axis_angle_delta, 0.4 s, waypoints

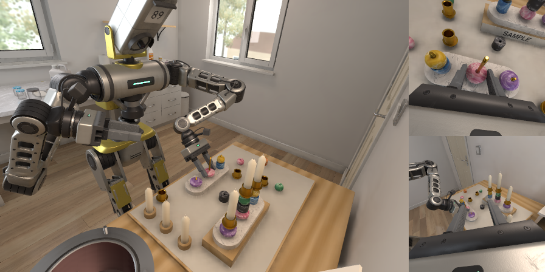R 360 -203 1117, 51 82 -26, 86 -51 9, 49. L 409 73 870, 72 2 -69, 3 -100 0, 44. Base. Camera 782 -468 1372, -53 70 -47, 77 63 7

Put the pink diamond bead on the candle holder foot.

right position: 4.2 6.1 -5.3; rotation: -0.57 0.59 -0.57 16.0
left position: 0.0 0.0 0.0; rotation: -0.18 0.82 -0.54 0.1; gripper: 6.4
base: 0.0 0.0 0.0
